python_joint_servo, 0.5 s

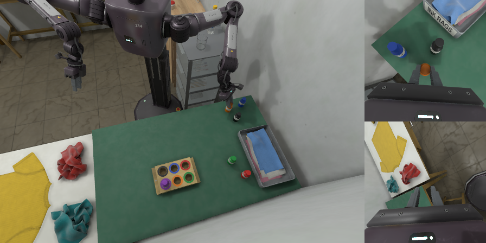R joints 139 59 -131 139 -71 -13 -111, 433 -243 207, 49 -9 -87, -87 -11 -48, 28. L joints 83 133 -106 125 -54 -32 -34, 199 594 73, 15 44 -88, 95 -33 0, 24. Torso joints 786. Base. Camera 875 442 996, -45 -10 -89, -27 96 3
right.servo_j([2.425, 1.036, -2.294, 2.433, -1.241, -0.230, -1.942])
right.gripper.move(0.028)
left.servo_j([1.441, 2.314, -1.845, 2.190, -0.950, -0.562, -0.587])
left.gripper.move(0.024)
torso.move(0.786)
base.move(0.000, 0.000, 0.000)

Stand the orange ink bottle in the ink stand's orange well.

right.servo_j([2.427, 1.035, -2.293, 2.432, -1.242, -0.226, -1.942])
left.servo_j([1.442, 2.339, -1.650, 2.248, -1.154, -0.476, -0.499])
left.gripper.move(0.021)
torso.move(0.785)
